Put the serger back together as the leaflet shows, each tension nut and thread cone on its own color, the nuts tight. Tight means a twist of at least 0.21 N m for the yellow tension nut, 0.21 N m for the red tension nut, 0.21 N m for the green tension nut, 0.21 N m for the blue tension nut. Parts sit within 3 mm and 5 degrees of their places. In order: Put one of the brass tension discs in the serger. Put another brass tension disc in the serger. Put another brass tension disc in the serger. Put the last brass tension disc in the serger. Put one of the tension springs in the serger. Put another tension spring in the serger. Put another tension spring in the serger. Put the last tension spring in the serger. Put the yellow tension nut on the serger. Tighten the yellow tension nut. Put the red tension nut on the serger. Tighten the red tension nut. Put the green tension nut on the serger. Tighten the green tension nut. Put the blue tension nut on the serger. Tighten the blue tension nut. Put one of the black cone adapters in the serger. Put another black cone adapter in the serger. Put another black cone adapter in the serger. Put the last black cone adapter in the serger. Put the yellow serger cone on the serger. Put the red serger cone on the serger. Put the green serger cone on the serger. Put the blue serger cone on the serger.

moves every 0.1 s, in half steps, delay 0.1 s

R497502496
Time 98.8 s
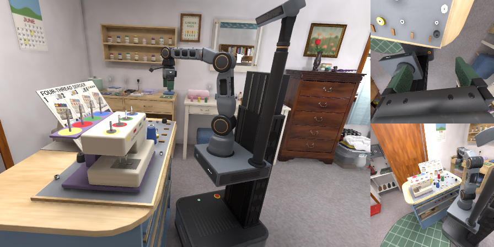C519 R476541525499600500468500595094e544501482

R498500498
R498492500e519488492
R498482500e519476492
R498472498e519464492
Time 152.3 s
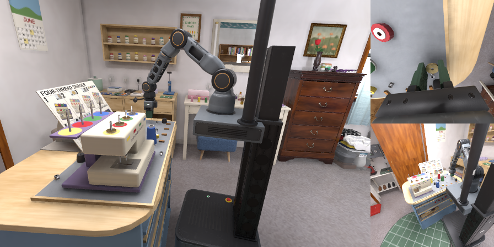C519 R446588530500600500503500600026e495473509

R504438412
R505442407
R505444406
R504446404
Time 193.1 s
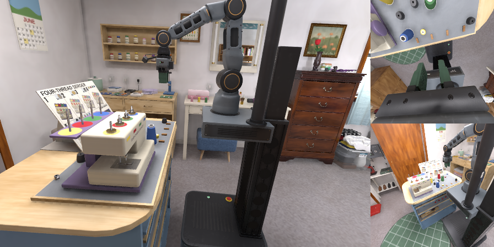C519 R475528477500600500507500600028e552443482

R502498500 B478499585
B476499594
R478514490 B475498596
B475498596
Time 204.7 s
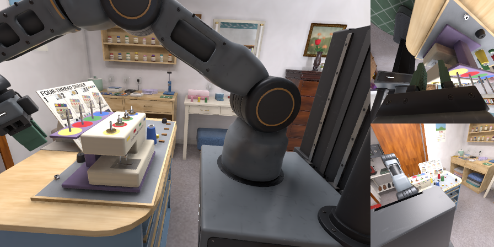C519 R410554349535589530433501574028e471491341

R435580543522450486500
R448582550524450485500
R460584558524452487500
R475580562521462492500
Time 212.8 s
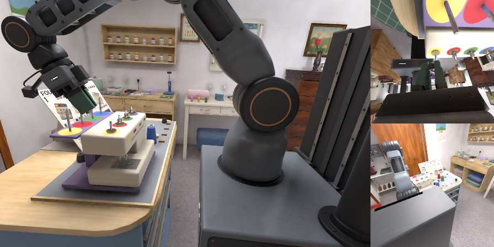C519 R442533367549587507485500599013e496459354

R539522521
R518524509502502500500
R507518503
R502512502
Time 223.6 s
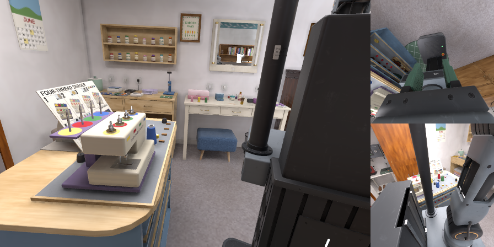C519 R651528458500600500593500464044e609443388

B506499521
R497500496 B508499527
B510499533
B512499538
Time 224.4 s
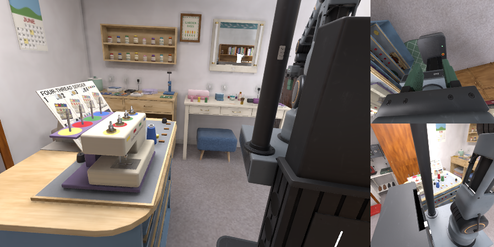C519 R634528476500600500599500484044e608443398

R500502498 B520501564
B522501570
B523501574
R500500498500498500500 B524501576
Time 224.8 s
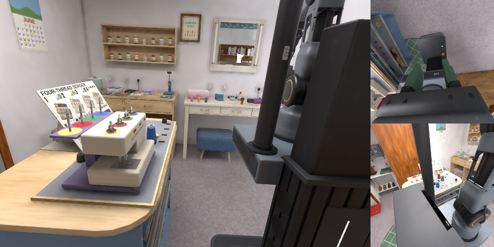C519 R618528487500600500600500501044e605443406

R499500496 B525502581
B526502584
B526502586
B526503588
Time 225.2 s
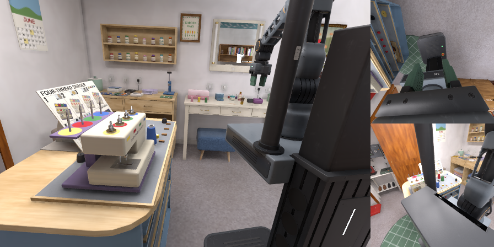C519 R597528497499600500597501524044e600443417

B527503590
B529503590
B529503588
B529503589
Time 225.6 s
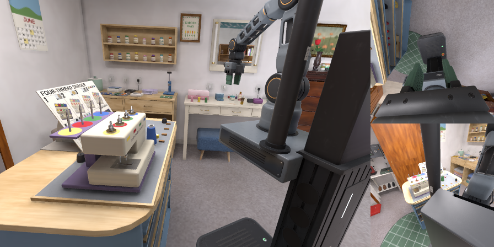C519 R560528504500600500586500551044e586444431

R493502497 B528503587
B528503587
B528503586
B527503584
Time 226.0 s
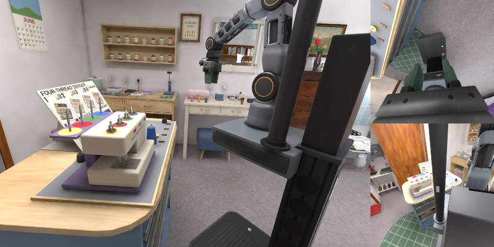C519 R530528500500600500570500572044e574443436

B527503582
B526503578
B525502577
B523502573
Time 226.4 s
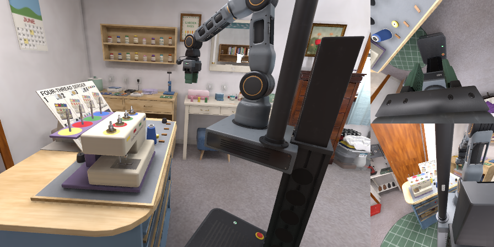C519 R506528491500600500553500585044e564443438

B523502571
B522502568
B520502562
B518502559
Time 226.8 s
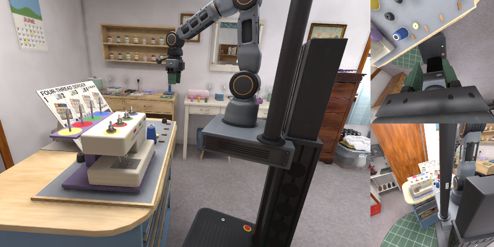C519 R485528479500600500535500594044e553443438

R499502496 B517502554
B516502549
B514502544
B512502538
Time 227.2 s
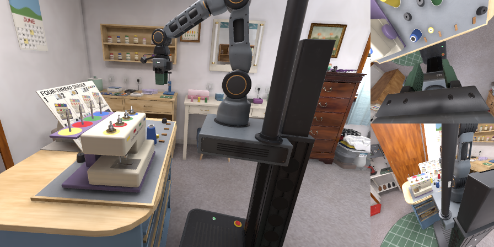C519 R470528465500600500518500598044e543443436

B510501533
R498502498 B508501527
R498502498500502500500 B506501522
B505501516
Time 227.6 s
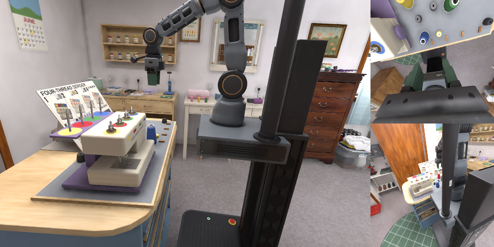C519 R465528458500600500511500599044e539443435

R499502496 B503501510
hold
hold
hold
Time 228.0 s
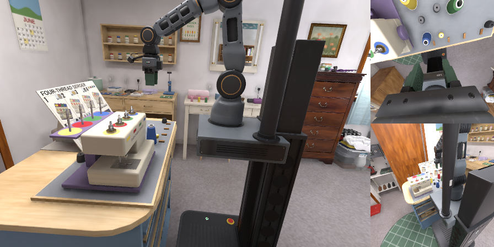C519 R463528456500600500510500600044e538443434

hold
R502490500 B500500500
R503482507500498500500
R504500520500494500500
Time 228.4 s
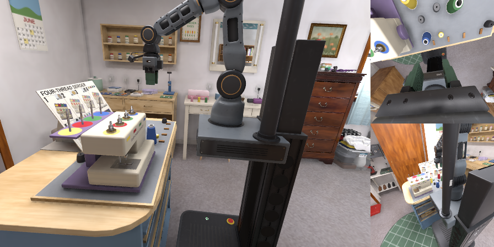C519 R464526457500600500509500600044e539443434

R506530529500490500500
R506560533500480500500
R506576531502470500500
R504592524502464500500
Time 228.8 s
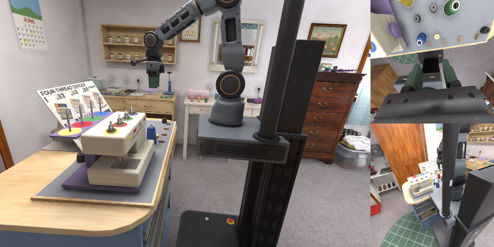C519 R465536465500600500495500600044e534444437

R503598516502464500500
R502600510500464500500
R501600506500462500500
R501602504502462500500
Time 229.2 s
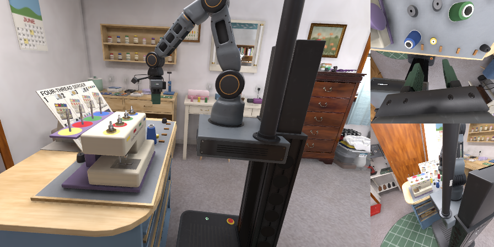C519 R466556468500600499468501595044e522448442

R500602502502464500500
R500600498500466500500
R500594498500470500500
R499576496502482502500
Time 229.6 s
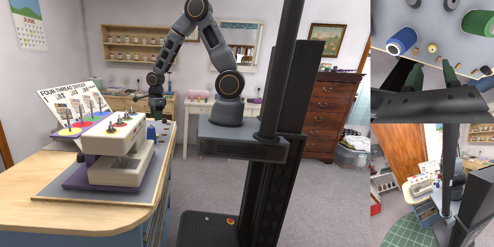C519 R466575469500600500447501585044e511453446

R499556496502492502500
R499536496500496500500
R499520496
R499510496
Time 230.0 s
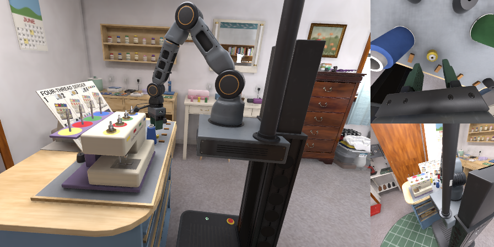C519 R466585469500600500442500581044e501460450

hold
hold
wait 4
R499502494
hold
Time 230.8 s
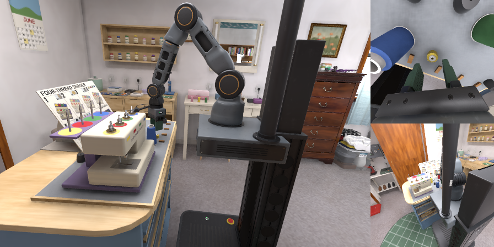C519 R466586469500600500442500581044e501461450

R499502494
hold
hold
R497516496
R497532496
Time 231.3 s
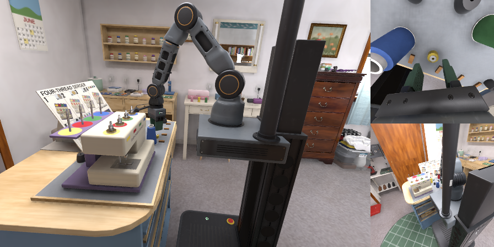C519 R466586468500600500442500581044e500461450

R497546496
R497550496
R497544496502502500500
R497536496
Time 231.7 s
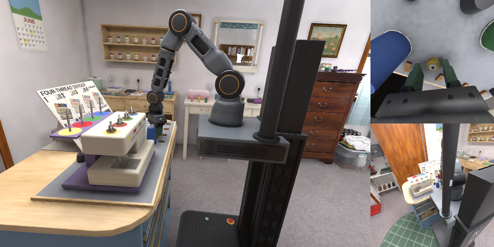C519 R465595468500600500442500581044e495466452

R499524496
R502516498
R500508498
hold
